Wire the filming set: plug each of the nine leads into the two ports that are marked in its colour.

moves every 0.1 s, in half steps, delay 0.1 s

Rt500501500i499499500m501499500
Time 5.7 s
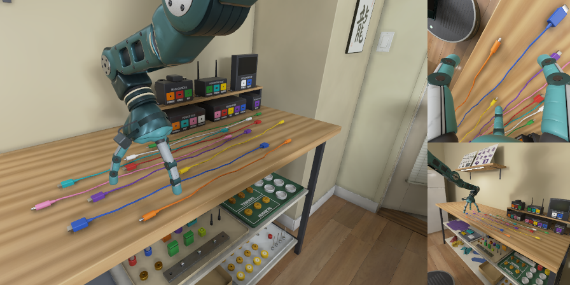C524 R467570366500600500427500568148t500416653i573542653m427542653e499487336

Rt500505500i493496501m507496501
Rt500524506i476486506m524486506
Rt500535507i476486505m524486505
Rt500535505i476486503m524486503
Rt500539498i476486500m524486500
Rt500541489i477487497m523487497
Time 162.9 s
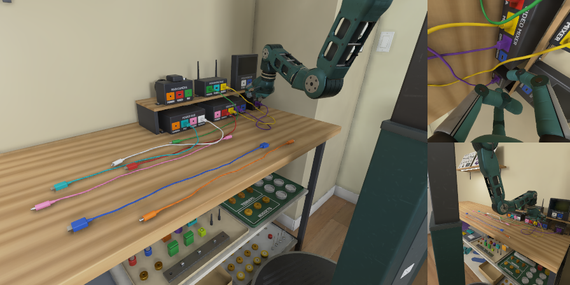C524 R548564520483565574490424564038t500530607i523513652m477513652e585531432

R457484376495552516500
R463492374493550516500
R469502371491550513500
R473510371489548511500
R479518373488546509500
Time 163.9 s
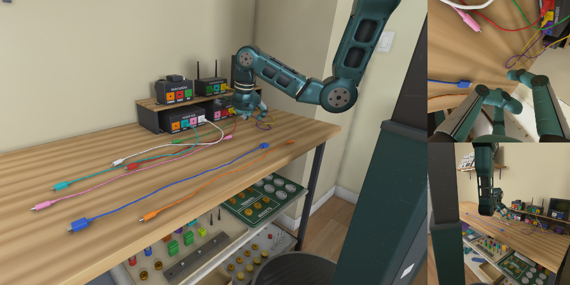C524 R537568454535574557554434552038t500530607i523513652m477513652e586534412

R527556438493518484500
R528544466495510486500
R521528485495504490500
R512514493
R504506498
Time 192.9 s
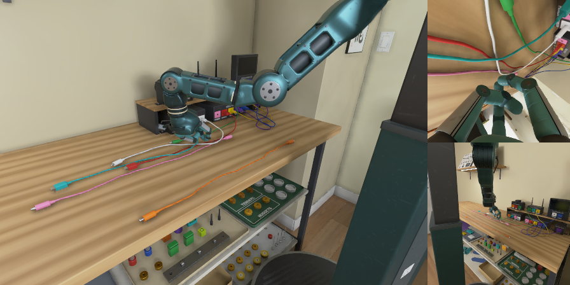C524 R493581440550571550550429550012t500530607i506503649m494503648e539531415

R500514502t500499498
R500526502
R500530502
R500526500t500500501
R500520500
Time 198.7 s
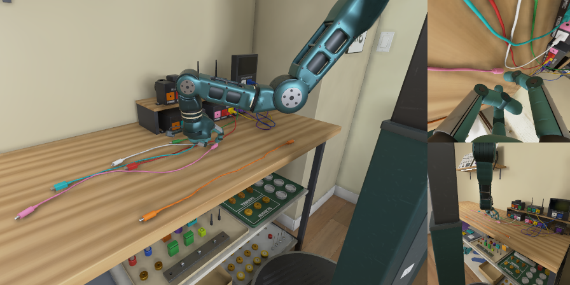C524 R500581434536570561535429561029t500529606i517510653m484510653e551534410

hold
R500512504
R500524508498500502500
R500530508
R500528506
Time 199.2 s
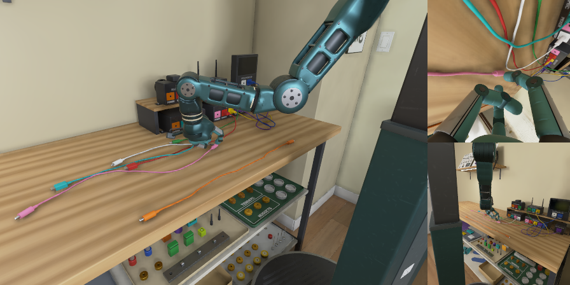C524 R500583435536571561535429561029t500529606i517510653m483510653e551534410

R500522504
R500514502
R500508500
hold
R500500500
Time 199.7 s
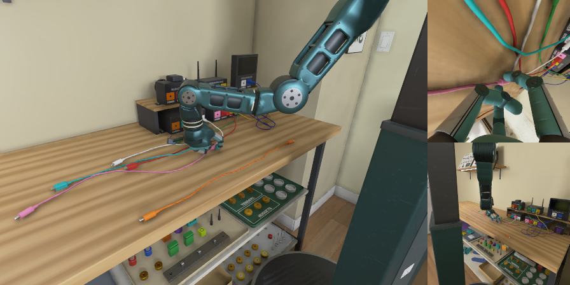C524 R500588436536571561536429561029t500529606i517510653m483510653e552534410

Rm499501500
Ri492495500
Ri482490491m507496500
Ri494497499m518490491
Ri480489487m518489490
Ri481489486m520489487
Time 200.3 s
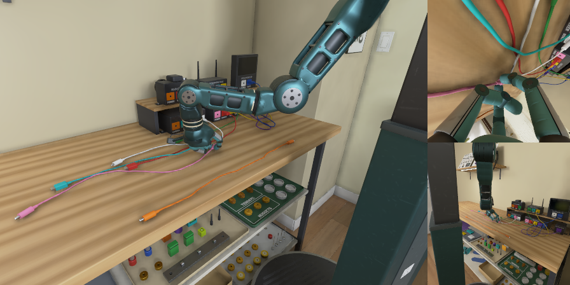C524 R500588436535571561536429561021t500529606i511506651m487507652e552534410

Ri481489486m519489487
hold
hold
Rt500500499i482490488
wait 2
R496476506500494504500
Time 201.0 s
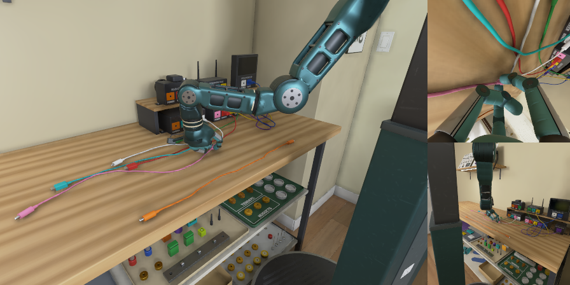C524 R500588436535571561536429561020t500529605i510506650m488507652e552534410

R493448520500488508500
R495428550503472512500
R502426580505456516500
R515436599507446514500
R526446611511442511500
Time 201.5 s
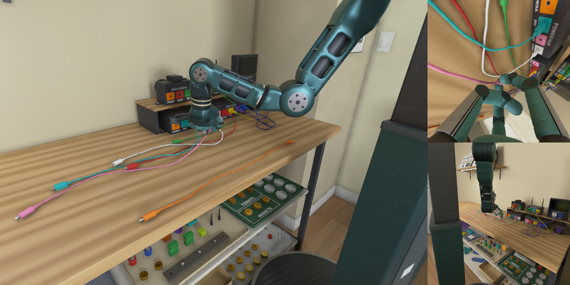C524 R498573448512572568527432568020t500529605i510506650m488507651e558537413

R534458610514438505500
R542468606516438501500
R547484600518438495500
R551498593518440491500
R557518589513440487500
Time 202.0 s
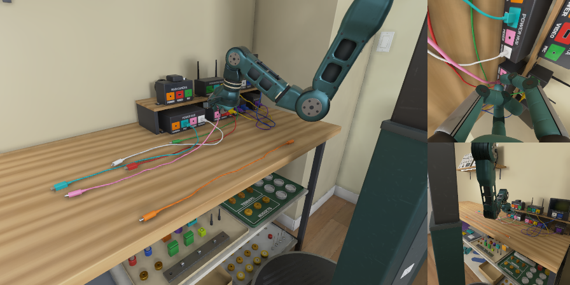C524 R508565477470564571490424564020t500529605i510506650m488507651e574543420

R557540585507442482500
R544558574499452482500
R526566565493466484500
R503552550493480488500
R488532537496492492500
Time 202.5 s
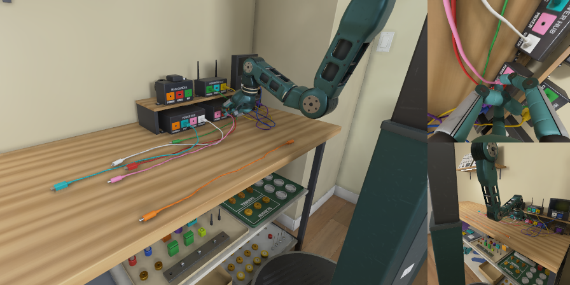C524 R518577497452569554456427552020t500529605i510506650m488507651e581543426

R485516521498498496500
R492506508498500498500
R498502502
hold
hold
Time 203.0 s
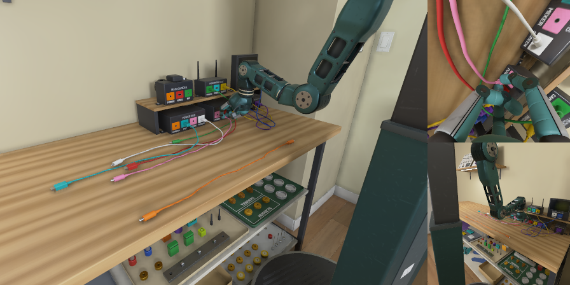C524 R516581501452571552453430553020t500529605i510506650m488507651e577541431

hold
R494498504500502498500
R490498507498504496500
R490498509
R492500508
R492500508
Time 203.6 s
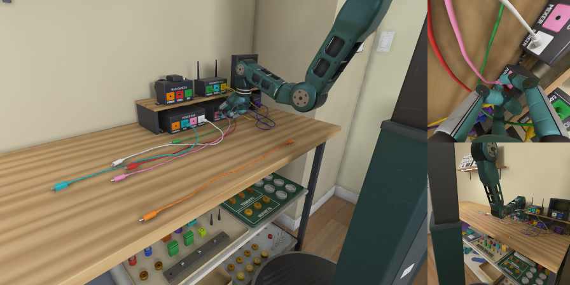C524 R514581502455572552453431554019t500529605i510506650m488507651e575540433

R494500506
R494500506
R492498508
hold
hold
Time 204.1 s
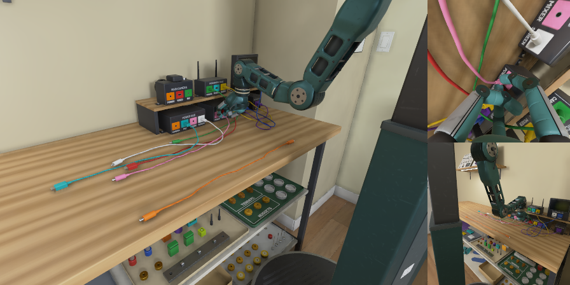C524 R513581503455572552452431555020t500529605i510506650m488507651e574540435

hold
hold
R492500508
R491502511504498502500
R489500513
R489500513
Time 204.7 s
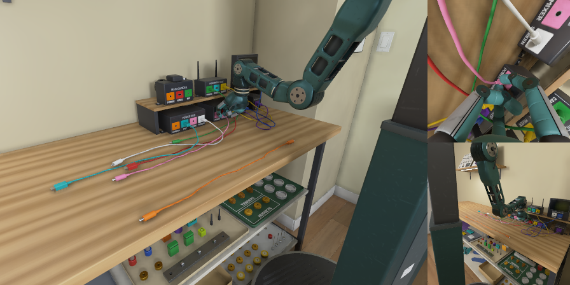C524 R513581504454572552452431554019t500529605i510506650m488507651e573539435

hold
hold
R492498508
R496498504
hold
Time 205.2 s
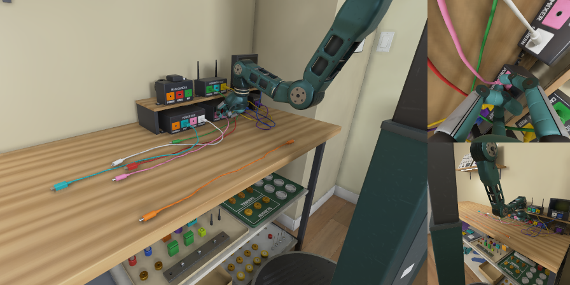C524 R512581504454572552452430553020t500529605i510506650m488507651e573539435

hold
hold
Rt500500501i499500497m500500498
Rt500500499i509505499m493504500
Rm491505499
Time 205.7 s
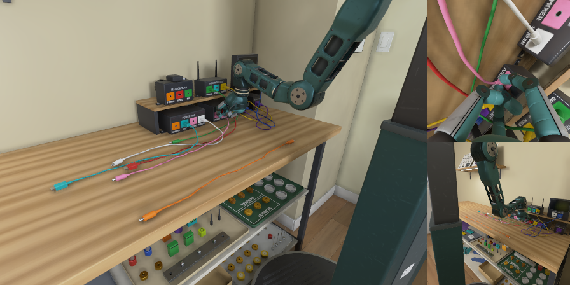C524 R513581504454572553452430553020t500529605i510506650m488507651e574540435

Ri511506499m492505500
Rt500500501i503502502m499500502
Ri499499503m503498502
Ri496498503m505497501
Rt500500501
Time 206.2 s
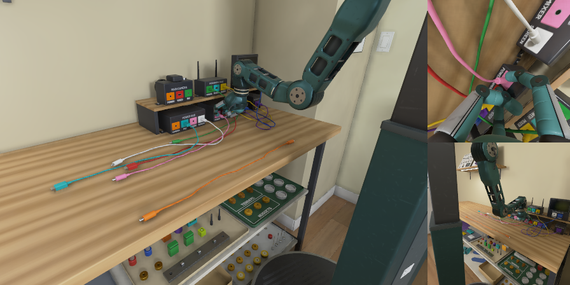C524 R512581504454571553452430553032t500529605i519511651m481511652e573539435

Rm502499500
hold
hold
R508504492
R513508483500500502500
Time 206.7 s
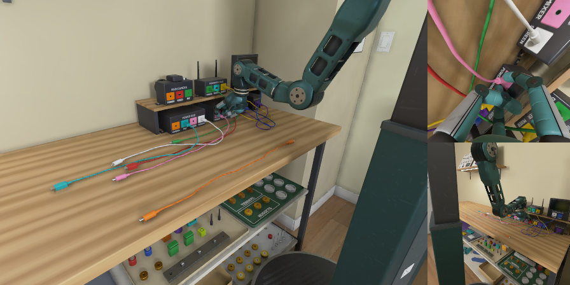C524 R512581504454571553452430553027t500529606i516509652m484509652e573539435

R513508485
R508504492
hold
hold
hold
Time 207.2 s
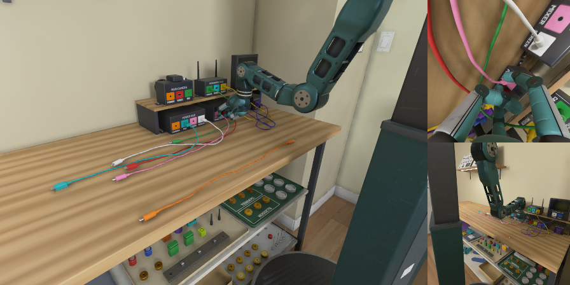C524 R514582502453571553453429553027t500529606i516509652m484509652e576541432

Ri484491493m517490491
Ri483490492
Ri484491492m516491492
Ri483490488m517490489
Ri482490487
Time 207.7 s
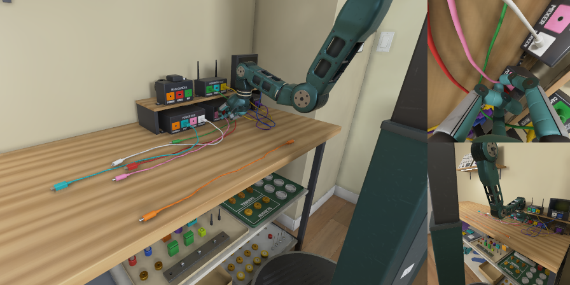C524 R514582502453571553453429553016t500529606i509505650m492505649e576541432

hold
Rt500500499
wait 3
R500498502
R500496506
R497494510
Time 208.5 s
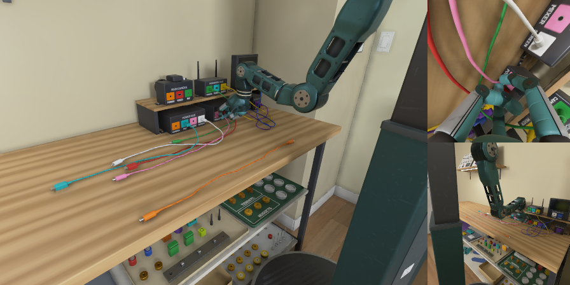C524 R514582502453571553453430553016t500529605i509505650m492504649e576541432

R491496515
R483496519
R477494525
R476494529t500500499
R476496529
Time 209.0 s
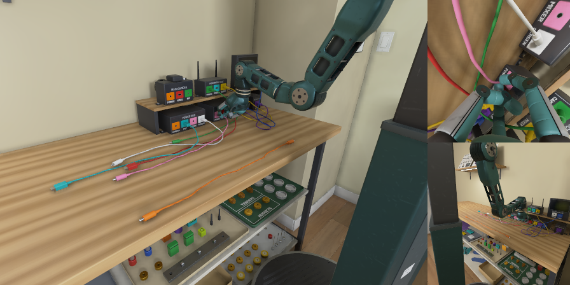C524 R513582503454572552452431554015t500529605i509505649m492504649e574540434

R476494529
Rt500500501
R485496519t500500502
R494498508
R496498506
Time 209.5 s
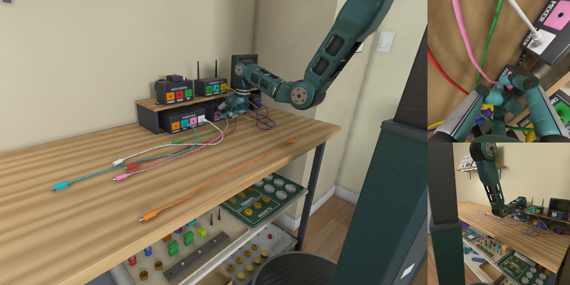C524 R513581503454572552452431554015t500529606i509505649m492504649e574539435

R494498506502500502500
hold
Rt500500499
Ri499499497m500500499
Rt500500499i509505499m491505499
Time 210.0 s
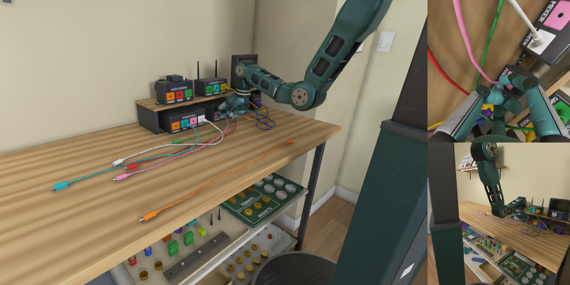C524 R513582503453571552452430553015t500529606i509505649m492504649e575540434

R494498506i509505499m491505499
Ri509505498m490505498
Rt500500501i512507500m487507501
Ri504502503m495503503
Ri498499504m501499504
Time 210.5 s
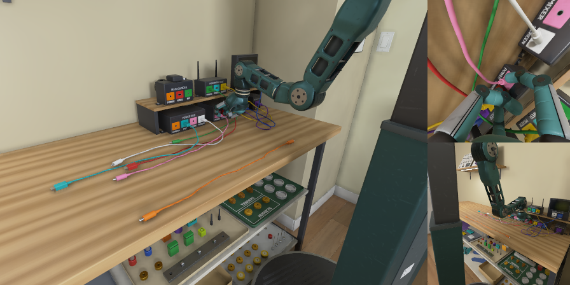C524 R513581504453571552453429553035t500529606i521512646m480512647e574540434

Ri494497503m505497503
Ri496498503m504498503
hold
hold
hold
hold
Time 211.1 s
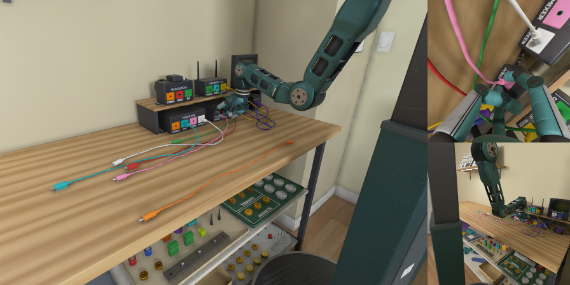C524 R513581504453571553453429553029t500529606i517510652m483510653e574540434

R519490479
R538478456
R548464431504496502500
R540452418508492506500
R495448412511480509500
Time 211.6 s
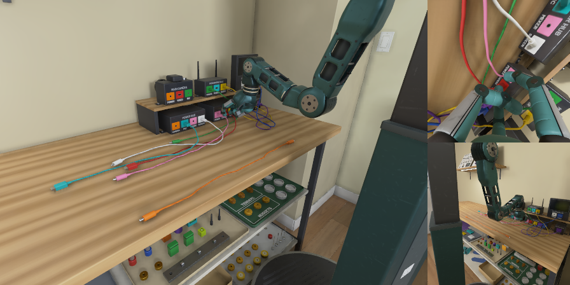C524 R520576494451569553453428551029t500529606i517510652m483510653e580543427

R445452417511468509500
R412462423509460510500
R400470427506458508500
R398478425504456504500
R400484423504456502500
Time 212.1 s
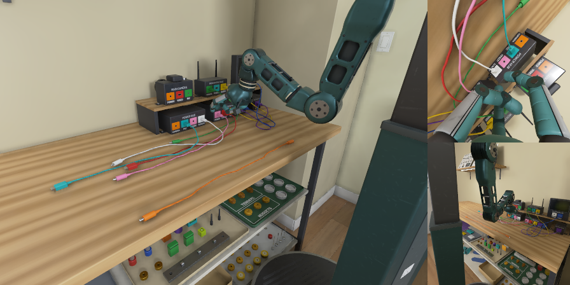C524 R503565472432561540446421529029t500529606i517510652m483510653e582545420

R402488421504458502500
R404494421502458502500
R405498417500458500500
R407498415502458498500
R411500411502456498500
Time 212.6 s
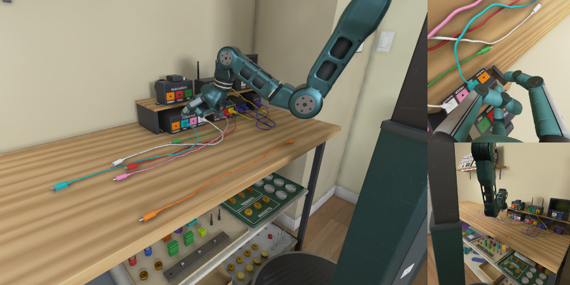C524 R477563449421560512440420504029t500529606i517510652m483510653e569541421

R415502406502456496500
R421504402500456494500
R424504398500456494500
R430506396500456494500
R434508393502456492500
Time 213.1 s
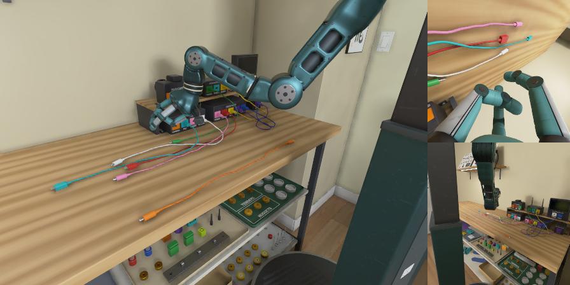C524 R455564422425564481440423479029t500529606i517510652m483510653e552534418

R444510399501456490500
R457512406499460488500
R472518423499466490500
R483520445500474492500
R492514470500486496500
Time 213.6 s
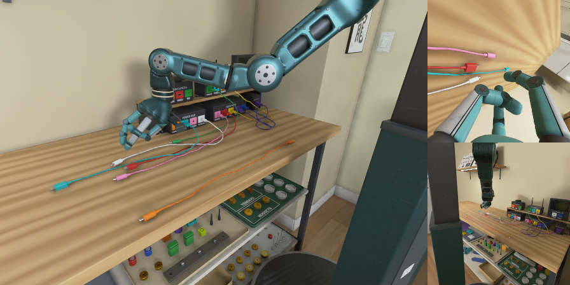C524 R444568397443570458444429457029t500529606i517510652m483510653e534520412

R499504490
R502500500500500500500
R502500502
R500502502
R500512502e498510502
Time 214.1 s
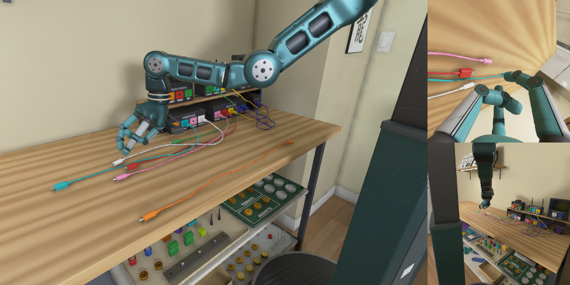C524 R444569394445571455445429455029t500529606i517510652m483510653e532517411

R500526500e498526500
R500540500e498538500
R500544500e498540500
R500542502e498540500
R500530500e498536500
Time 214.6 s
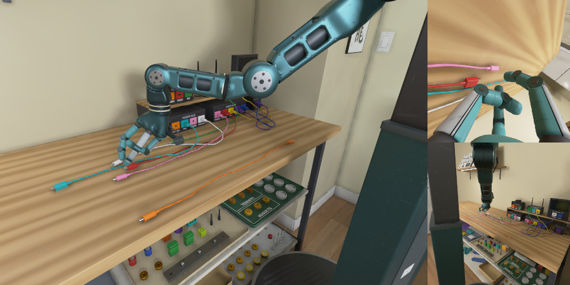C524 R443578394445571455445429455029t500529606i517510652m483510653e532524411

Re498520500
hold
hold
hold
hold
R496514500500496500500
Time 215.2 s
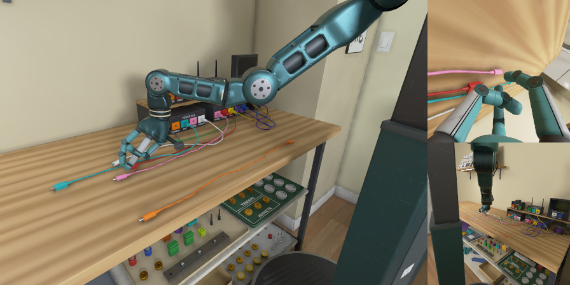C524 R443580394445571455445429455029t500529606i517510652m483510653e531529411

R492526498500494500500
R492530498
R494528498500498500500
R498524498
R500516500
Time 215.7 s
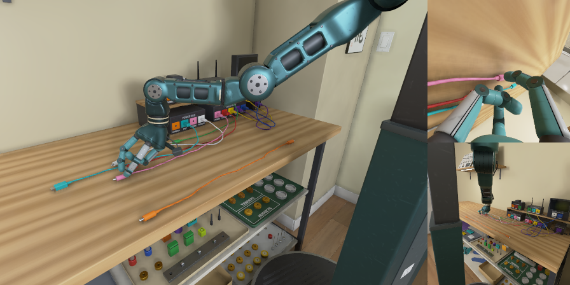C524 R442586394447571454447429454029t500529606i517510652m483510653e529526411

hold
hold
hold
Ri491495500m498501500
Ri483490492m506496500
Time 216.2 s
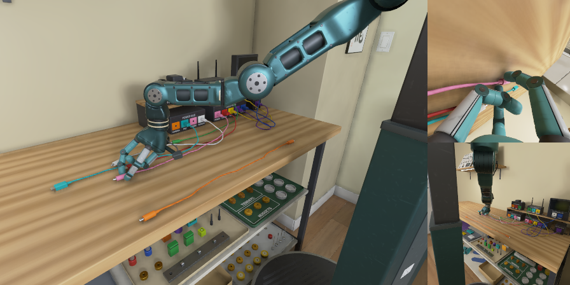C524 R442588394447571454447429454029t500529606i517510652m483510653e529525411

R500502500i492495498m518490491
Ri481489487m518490491
Ri481489486m520489487
Rm519489487
hold
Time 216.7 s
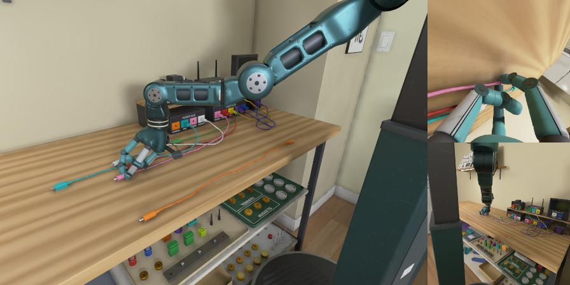C524 R442588394446570453447429454020t500529606i509505650m487508652e529525411

hold
Rt500500499m519489488
hold
hold
R502500500
R502486500e498482500
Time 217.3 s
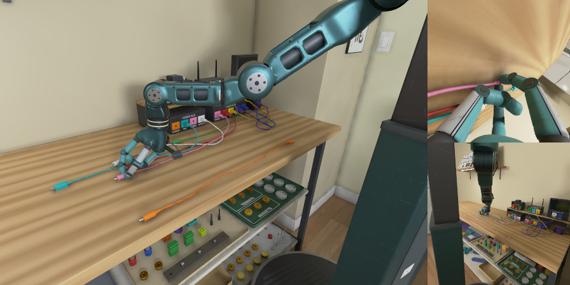C524 R442588394446570454447429454020t500529605i509505650m487507651e529525411

R502468500e498462500
R500454500e496448500
R502456500e498452500
R500462500e498462500
R500480500
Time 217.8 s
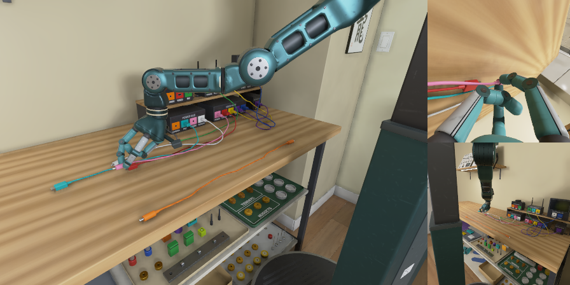C524 R442578394447571454447429454019t500529605i509505650m487507651e529516411

hold
hold
hold
R518492495500512500500
R536488498500526502500
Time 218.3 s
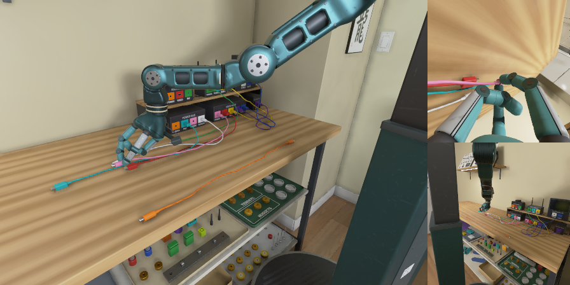C524 R442577394446571454446429454020t500529605i509505650m487507651e529514411

R554490527500542504500
R561492561500556504500
R567494587498564504500
R570496600498566504500
R572496606498564504500
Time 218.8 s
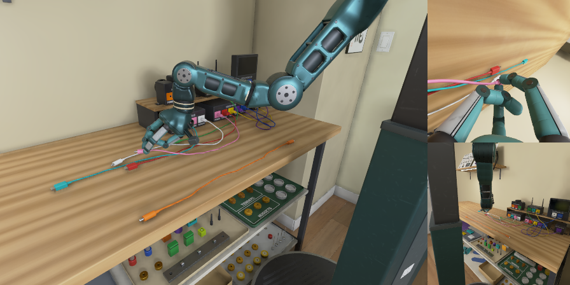C524 R456574408429569483434427482019t500529605i509505650m487507651e548532411

R574496606498564504500
R574496604498562504500
R574498602498560502500
R574502604498558502500
R572506606500558500500
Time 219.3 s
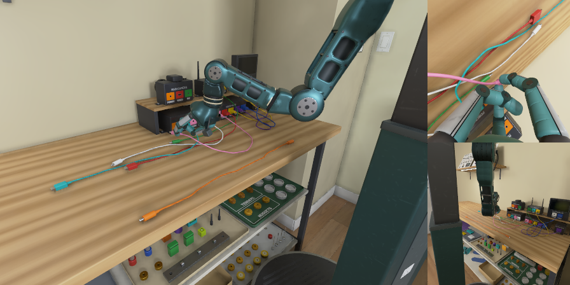C524 R476573437429567523437425522020t500529605i509505650m487507651e566541415

R566512607500556498500
R558518609498552496500
R540524606498540494500
R519526599498530494500
R500520578498518494500
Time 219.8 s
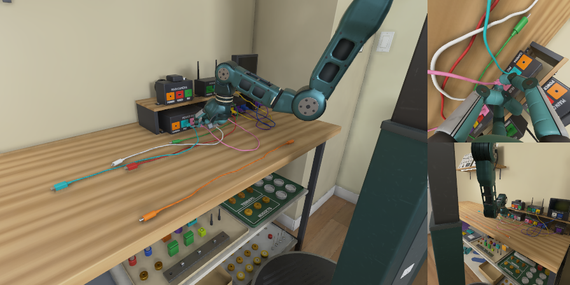C524 R491578467448569550451428548019t500529605i509505650m487507651e571543420

R489514555498508496500
R488506531500502498500
R493502512
hold
R500500500
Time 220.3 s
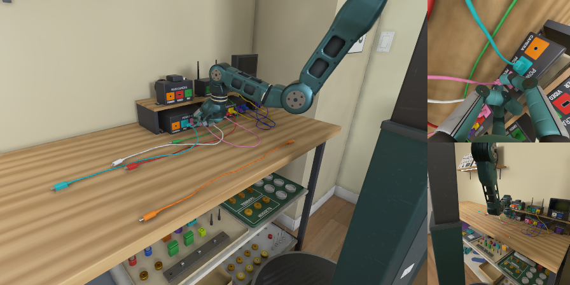C524 R489581477453571552452429552020t500529605i509505650m487507651e565539426

hold
hold
R496500504500504500500
R493498510500506500500
R493498510
R492500508500502500500
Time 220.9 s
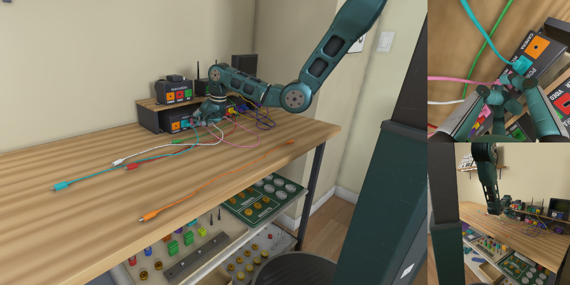C524 R488581478454571554453429553019t500529605i509505650m487507651e564539426

R494500508
R494500506
R494500506
R494500506t500500501
R496498506
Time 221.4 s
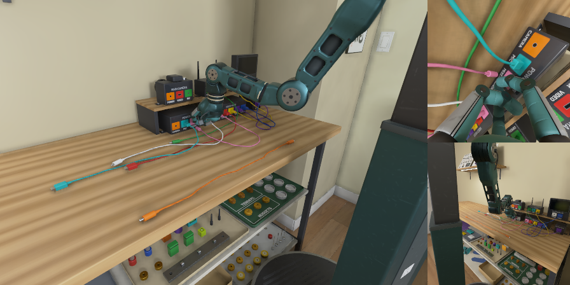C524 R486581480454571554454429553011t500529605i503502646m493504649e562538428

hold
R500500500
hold
R500500500t500500499i513508506m490506504
Ri514508506
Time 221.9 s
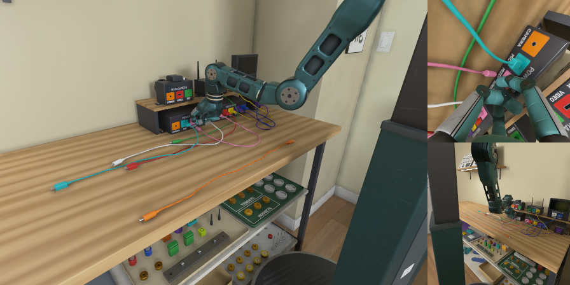C524 R486581481454571554454429553011t500529606i503502647m492504649e561537428

hold
hold
hold
Rt500500501
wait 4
R511486483500502502500
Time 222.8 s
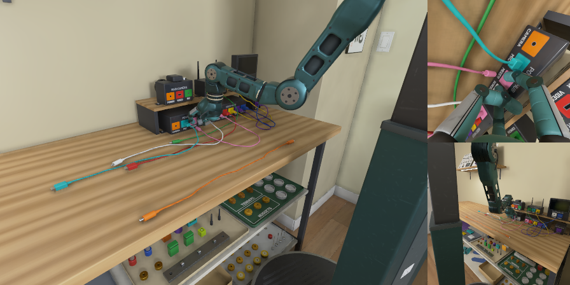C524 R486581481454571554454429553029t500529606i517510652m483510652e561537428

R522470465502504504500
R531456446502510506500
R531454440502518508500
R522490459500524502500
R509534485498524496500
